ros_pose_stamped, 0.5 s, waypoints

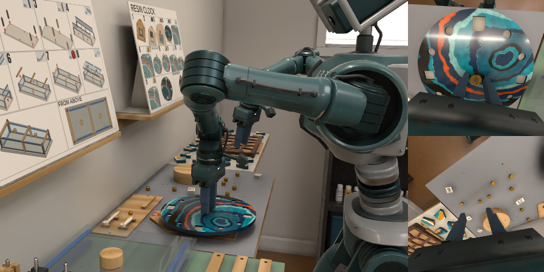R 356 -272 143, 19 -6 -98, 29 96 0, 45. L 383 77 49, 0 0 -100, 17 98 0, 33. Base. Camera 149 1116 482, 23 -95 -22, -97 -24 2
right_pose: {position: {x: 0.3562, y: -0.2719, z: 0.1426}, orientation: {x: 0.147, y: 0.984, z: -0.014, w: 0.098}}
right_gripper: {position: 0.0454}
left_pose: {position: {x: 0.3830, y: 0.0774, z: 0.0489}, orientation: {x: 0.088, y: 0.996, z: 0.000, w: 0.001}}
left_gripper: {position: 0.0327}
base: {forward: 0.0000, left: 0.0000, turn_left: 0.000}

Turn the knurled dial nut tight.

right_pose: {position: {x: 0.3563, y: -0.2720, z: 0.1427}, orientation: {x: 0.147, y: 0.984, z: -0.013, w: 0.098}}
left_pose: {position: {x: 0.3834, y: 0.0775, z: 0.0492}, orientation: {x: -0.484, y: 0.875, z: -0.003, w: -0.001}}
base: {forward: -0.0001, left: -0.0001, turn_left: 0.000}
